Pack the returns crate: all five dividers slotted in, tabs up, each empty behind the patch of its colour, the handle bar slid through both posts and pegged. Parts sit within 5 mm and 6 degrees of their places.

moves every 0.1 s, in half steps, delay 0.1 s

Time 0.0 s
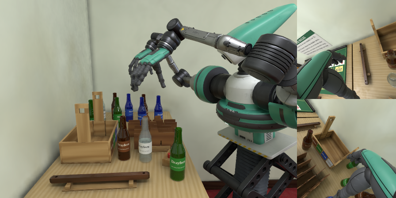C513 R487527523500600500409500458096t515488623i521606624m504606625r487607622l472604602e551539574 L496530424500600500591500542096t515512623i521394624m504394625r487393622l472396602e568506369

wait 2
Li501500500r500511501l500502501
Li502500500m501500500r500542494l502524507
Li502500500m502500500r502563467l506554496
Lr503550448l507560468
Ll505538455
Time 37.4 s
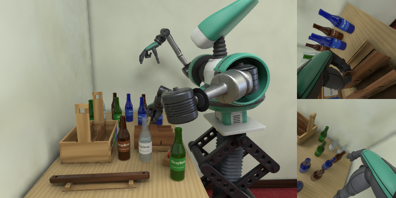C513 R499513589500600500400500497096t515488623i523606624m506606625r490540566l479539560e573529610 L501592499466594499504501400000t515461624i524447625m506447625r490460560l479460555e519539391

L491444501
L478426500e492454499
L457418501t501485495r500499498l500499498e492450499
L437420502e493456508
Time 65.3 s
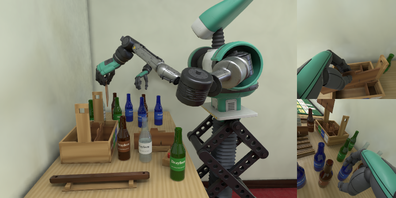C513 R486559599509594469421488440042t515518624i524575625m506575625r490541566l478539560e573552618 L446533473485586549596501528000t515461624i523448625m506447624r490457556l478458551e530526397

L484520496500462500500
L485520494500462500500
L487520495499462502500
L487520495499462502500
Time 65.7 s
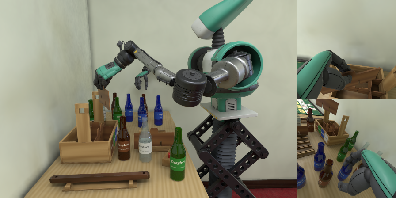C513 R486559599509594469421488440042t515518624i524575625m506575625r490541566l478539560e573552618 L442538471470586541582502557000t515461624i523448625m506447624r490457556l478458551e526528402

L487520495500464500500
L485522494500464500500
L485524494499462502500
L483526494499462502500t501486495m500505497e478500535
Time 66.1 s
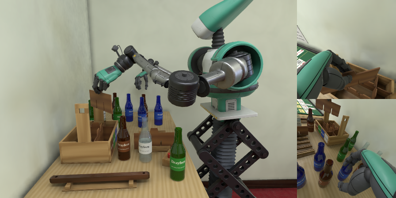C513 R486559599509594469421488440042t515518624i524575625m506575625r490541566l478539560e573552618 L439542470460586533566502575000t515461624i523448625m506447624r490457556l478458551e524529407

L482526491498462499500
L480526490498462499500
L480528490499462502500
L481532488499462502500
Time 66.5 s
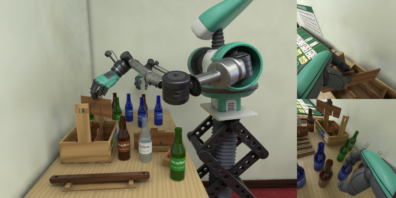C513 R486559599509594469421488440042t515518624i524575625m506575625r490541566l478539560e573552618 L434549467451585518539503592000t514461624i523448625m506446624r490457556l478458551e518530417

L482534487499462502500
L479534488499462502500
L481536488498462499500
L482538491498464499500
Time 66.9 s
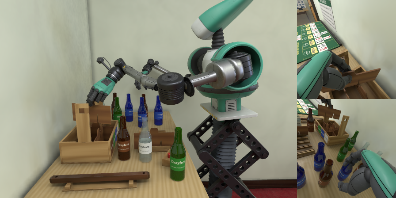C513 R486559599509594469421488440042t515518624i524575625m506575625r490541566l478539560e573552618 L429556464448585503512504599000t514461624i523448625m506446624r490457556l478458551e515532427

L486538492499466502500
L493532497499474502500e493498540
L498522499500484500500
L501510498500492500500
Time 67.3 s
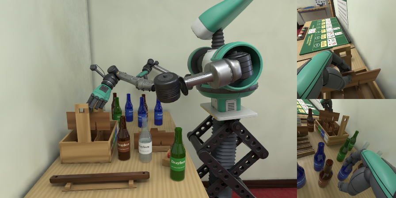C513 R486559599509594469421488440042t515518624i524575625m506575625r490541566l478539560e573552618 L427563462447585493493505600000t514461624i523448625m506446624r490457556l478458551e514533435

hold
hold
L500498500
hold
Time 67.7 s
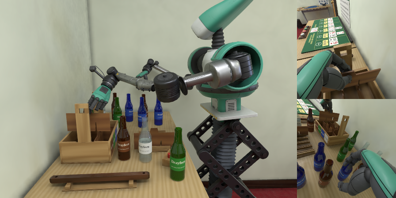C513 R486559599509594469421488440042t515518624i524575625m506575625r490541566l478539560e573552618 L427564462448585492491504600000t514461624i523448625m506446624r490457556l478458551e514533437

hold
L499498502
L497498501t503486495
hold
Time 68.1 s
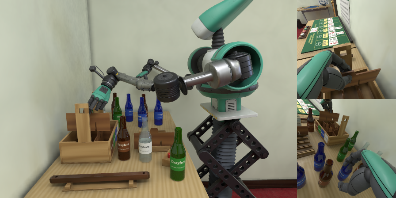C513 R486559599509594469421488440042t515518624i524575625m506575625r490541566l478539560e573552618 L427564462448585492491504600000t514461624i523448625m506446624r490457556l478458551e514533437

hold
hold
L497502503500496494500
L493504508500492487500
L495508509500494489500
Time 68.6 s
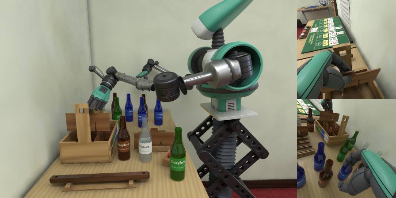C513 R486559599509594469421488440042t515518624i524575625m506575625r490541566l478539560e573552618 L426564463451586491489505599000t515461624i523448625m506446624r490457556l478458551e513531441

L499512504
L501514498
L501516498
L498516499
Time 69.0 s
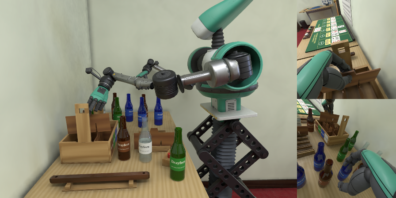C513 R486559599509594469421488440042t515518624i524575625m506575625r490541566l478539560e573552618 L426567464454588490488505599000t515461624i523448625m506446624r490457556l478458551e513531443

L496514500
L494510500
L496508500
L500508500500500504500
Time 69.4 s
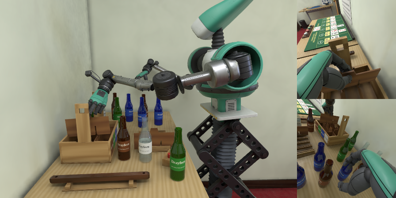C513 R486559599509594469421488440042t515518624i524575625m506575625r490541566l478539560e573552618 L425570463454588490488505599000t515461624i523448625m506446624r490457556l478458551e513532445

L506512500500500506500
L511520498499500508500
L513524499501500509500
L509516499
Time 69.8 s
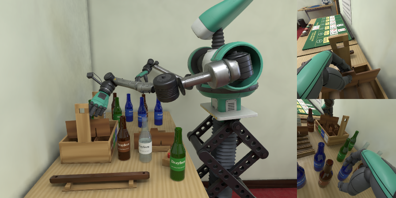C513 R486559599509594469421488440042t515518624i524575625m506575625r490541566l478539560e573552618 L426574463450586489488505599000t515461624i523448625m506446624r490457556l478458551e514536441

hold
hold
L499524497
L499548497502500501500
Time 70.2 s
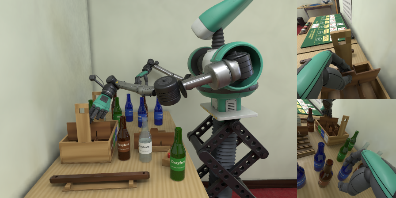C513 R486559599509594469421488440042t515518624i524575625m506575625r490541566l478539560e573552618 L427575463448585490488504599000t515461624i523448625m506446624r490457556l478458551e515538441

L501558498
L500552500
L500546500
L502540501
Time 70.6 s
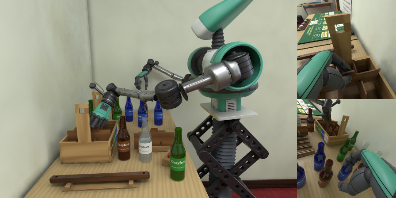C513 R486559599509594469421488440042t515518624i524575625m506575625r490541566l478539560e573552618 L427587463448585491488503599000t515461624i523448625m506446624r490457556l478458551e516542443

L500528500
L500518500e501500503
L500508500
L501502498
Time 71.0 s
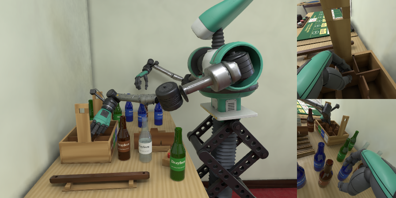C513 R486559599509594469421488440042t515518624i524575625m506575625r490541566l478539560e573552618 L427593463448585491488503599000t515461624i523448625m506446624r490457556l478458551e517543444

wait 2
L500500500t502489497i499506498m499504499
Lt501496499i500502499m500501499
Lt500501500i500499500m500499500
L500500500t500501500
Lt500502500i499498500m500498500
L500496500t500502500i500498500m500498500
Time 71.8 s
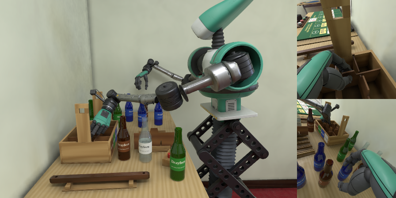C513 R486559599509594469421488440042t515518624i524575625m506575625r490541566l478539560e573552618 L427593463448585491488503599003t515463624i523446626m506445625r490457556l478458551e517543444

L500484500t500506500i500493500m500494500r500501501l500501501
L500470500500502500500t500505500i500493500r500501502
L500468500500508500500t500503500i500494500r500502506l501502505
L499472502499514497500i501497500m500498501r500501504l501501504
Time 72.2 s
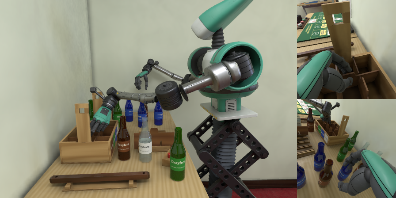C513 R486559599509594468421488440042t515518624i524575625m506575625r490541566l478539560e573552618 L427589463448585491489503599014t515468624i523440625m506439625r490458557l478459552e516542443

L500474506500522494500t500501500i501498500m500498501r500501507l501502504
L500474511501530492500l500501504
L499476515501534492500r500501503
L497476518499536491500r500500502
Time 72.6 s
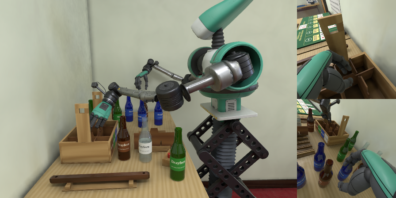C513 R486559599509594468421488440042t515518624i524575625m506575625r490541566l478539560e573552618 L427583466452588502511503599017t515469624i524437625m506437625r490460565l478462558e517541435

L497476520499536491500e498484471
L499476521499536491500e499482474
L499476521497536490500e500484478
L499478521497536490500l501500501
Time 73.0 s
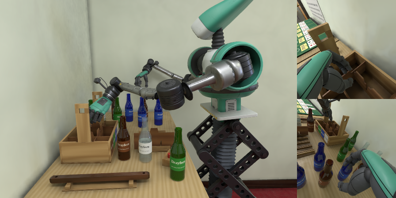C513 R486559599509594469421488440042t515518624i524575625m506575625r490541566l478539560e573552618 L426578471460591513537503593018t515469624i524437625m506437626r490460566l478461559e517538429

L497480520497536492500
L497480520497536492500
L497482520495534492500
L497484520495534492500
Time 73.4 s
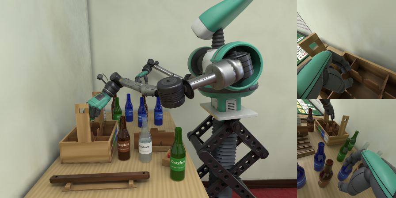C513 R486559599509594469421488440042t515518624i524575625m506575625r490541566l478539560e573552618 L426574475471594519560503580018t515469624i524437625m506437626r490460566l479461560e516535426

L499486521496536494500
L499486519496536494500
L500488517494536493500
L498492516491534495500e498484495
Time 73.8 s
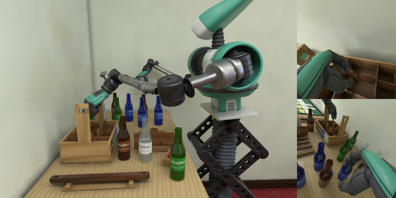C513 R486559599509594469421488440042t515518624i524575625m506575625r490541566l478539560e573552618 L426572480481596521579502561018t515469624i524437625m506437626r490460566l479461560e516534425

L497494518493534495500
L499494519493536495500
L500494517493536495500
L501494515493534497500
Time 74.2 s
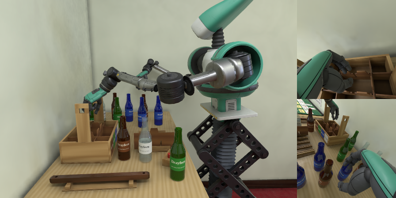C513 R486559599509594469421488440042t515518624i524575625m506575625r490541566l478539560e573552618 L426571484491598519593502538018t515469624i524437625m506437626r490460566l479461560e516531424

L501496515491534496500
L499496515491536496500
L499496515492536499500
L500496511492536499500
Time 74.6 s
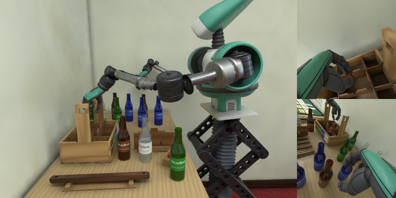C513 R486559599509594469421488440042t515518624i524575625m506575625r490541566l478539560e573552618 L426570486497599515599501515018t515469624i524437625m506437626r490460566l479461560e515530425

L501498509492536499500
L501498509491534501500
L501500509491534501500e497490501
L500500506491536501500
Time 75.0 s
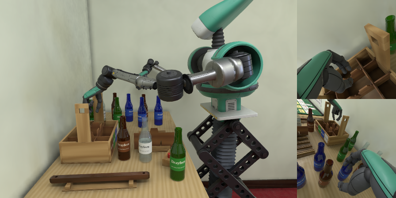C513 R486559599509594469421488440042t515518624i524575625m506575625r490541566l478539560e573552618 L426570488500600508599501489018t515469624i524437625m506437626r490460566l479461560e515529426

L500500504490534503500
L500498504492532503500
L501498503495524502500
L500500500496516500500
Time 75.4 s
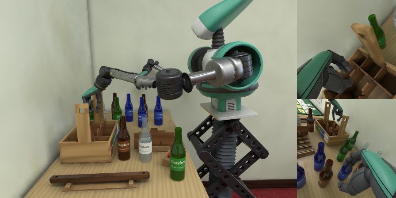C513 R486559599509594469421488440042t515518624i524575625m506575625r490541566l478539560e573552618 L426570489500600501593501464018t515469624i524437625m506437626r490460566l479461560e515528426

hold
L500498500500502500500
hold
hold
hold
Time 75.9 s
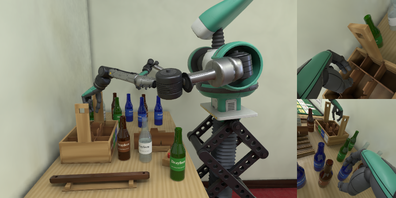C513 R486559599509594469421488440042t515518624i524575625m506575625r490541566l478539560e573552618 L426570489500600500592500460018t515469624i524437625m506437626r490460566l479461560e515528426

hold
L502502501
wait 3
B500504500
B500515500
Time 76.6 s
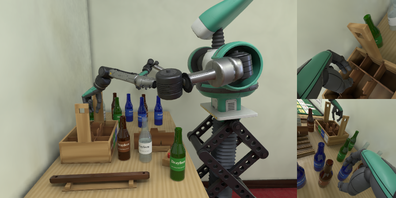C513 R486559599509594469421488440042t515518624i524575625m506575625r490541566l478539560e573552617 L426570489500600500592500460018t515469624i524437625m506437626r490460566l479461560e515528426

B499529499
B499537499
B499535500
B500523500
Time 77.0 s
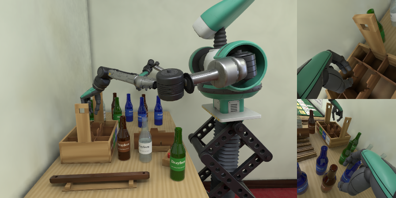C513 R487559587509594468421488440042t515518624i524575625m506575625r490541566l478539560e574552604 L427570477500600500592500460018t515469624i524437625m506437626r490460566l479461560e515528412

hold
hold
hold
L502498501
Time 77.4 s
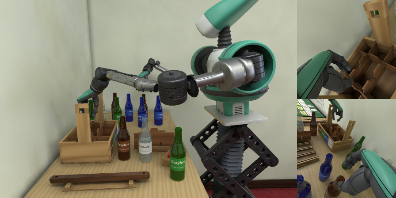C513 R487560584509594468421488440042t515518624i524575625m506575625r490541566l478539560e574552602 L427570474500600500592500460018t515469624i524437625m506437626r490460566l479461560e515528410

hold
hold
hold
L500500506
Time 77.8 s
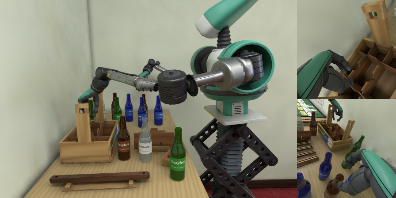C513 R487559583509595469421488440042t515518624i524575625m506575625r490541566l478539560e574552602 L427570472500600501592500460018t515469624i524437625m506437626r490460566l479461560e515528410

hold
hold
L508500497499506502500
L519500496497512501500
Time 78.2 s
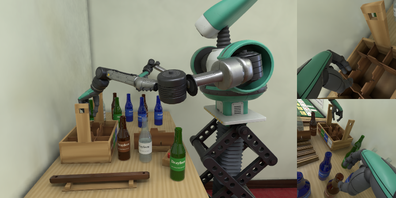C513 R487559584509594468421488440042t515518624i524575625m506575625r490541566l478539560e574552602 L427570474500600500592500460018t515469624i524437625m506437626r490460566l479461560e516528410

L539502498495520502500
L561504497492528503500
L577506495490534505500
L584508493491534507500
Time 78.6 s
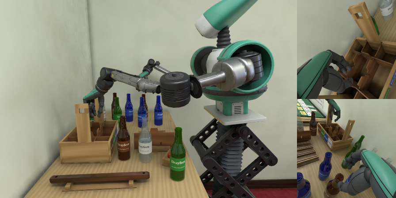C513 R487559583509594468421488440042t515518624i524575625m506575625r490541566l478539560e574552602 L435571473498600497585500448018t515469624i524437625m506437626r490460566l479461560e518530403

L585510496491534507500
L584510498492536505500e528500449
L584510499492536505500
L584510499493536508500
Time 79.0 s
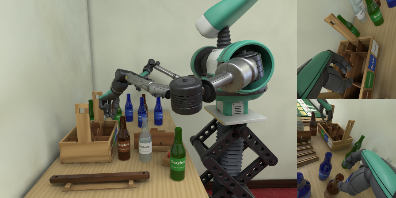C513 R487559583509594468421488440042t515518624i524575625m506575625r490541566l478539560e574552602 L453573472490599491569500428018t515469624i524437625m506437626r490460566l479461560e524532391

L583512501493536508500
L581512501493536508500
L582512503495536507500
L584514504497534507500
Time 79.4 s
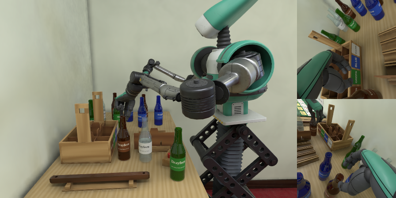C513 R487559583509594468421488440042t515518624i524575625m506575625r490541566l478539560e574552602 L470575472481598490547500412018t515469624i524437625m506437626r490460566l479461560e531533383

L587514503496534509500
L587514501496534509500e533498470
L587516501496534509500e533494470
L583516501496532509500
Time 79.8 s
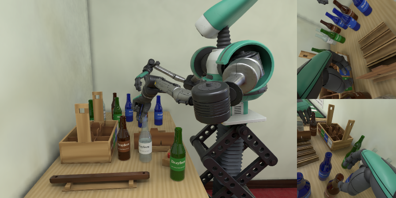C513 R487559583509594468421488440042t515518624i524575625m506575625r490541566l478539560e574552602 L490578473471595494520500402018t515469624i524437625m506437626r490460566l479461560e540533374

L561512502498524506500
L539508500499516502500
L519504501500508500500
hold
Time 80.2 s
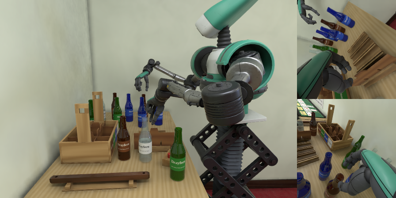C513 R487559583509594468421488440042t515518624i524575625m506575625r490541566l478539560e574552602 L502581474466594498504499400018t515469624i524437625m506437626r490460566l479461560e544533371

L500500500500500500500
hold
hold
L500508500502500501500
L498520499
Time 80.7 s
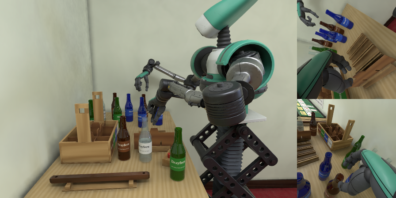C513 R487559583509594469421488440042t515518624i524575625m506575625r490541566l478539560e574552602 L502581474465594498504499400018t515469624i524437625m506437626r490460566l479461560e544533371

L499536497
L501546498502500501500t500498500i500503500m500503500
L503540499t500496500i500505500m500505500
L500528500t500496500i500506500m500506500
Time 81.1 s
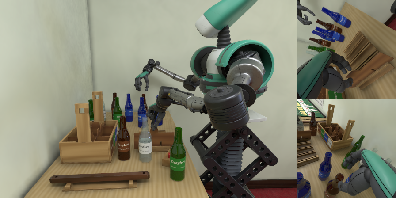C513 R487559583509594469421488440042t515518624i524575625m506575625r490541566l478539560e574552602 L502590474465594499504500400013t515468624i524439626m506440626r490460566l479461560e546537371

L500514500t500496500i500506500m500506500
Lt500496500i500506500m500506500
Lt500496500i500506499m500506499
Lt500496500
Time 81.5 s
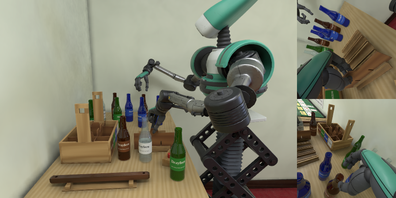C513 R487559583509594469421488440042t515518624i524575625m506575625r490541566l478539560e574552602 L502592474465594499504500400002t515464624i524447626m506447626r490460566l479461560e546537371

Lt500497499i499502499m500502499
Lt501491497i499504499m499504498r500500498l500499498
Lt502485494i498506497m499506496r500500497l501500497
Lt502484494i498507497m499507496r500500497l501500497
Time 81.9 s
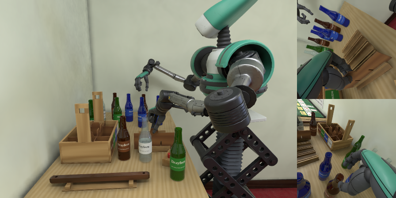C513 R487559583509594469421488440042t515518624i524575625m506575625r490541566l478539560e574552602 L502592474465594499504500400000t515462624i524448625m506448625r490459565l479461558e546537371

L500496500i498508497m500508496r500500497l501500497
L500492500r500500497
L500480500r500500497l500500498
L498466499r500500497l500500498
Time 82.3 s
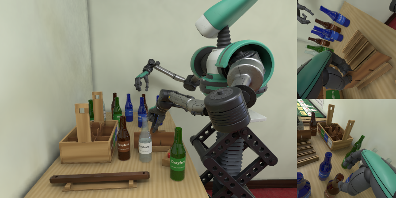C513 R487559583509594469421488440042t515518624i524575625m506575625r490541566l478539560e574552602 L502589474465594499504501400000t515462624i524448625m507448625r490460561l479461555e546537371

L489452502
L475438503500502500500m498507497r500499497l500499498
L457426505
L440418505e467468513
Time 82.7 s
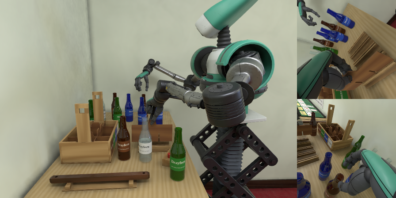C513 R487559583509594469421488440042t515518624i524575625m506575625r490541566l478539560e574552602 L498579474465594500503501400000t515462624i524448625m506448625r490459558l479460553e544534371

L429420507i498507497r500499498l500499499e460464521
L423426507502500501500
L414438508
L405452507r499498499l500499499
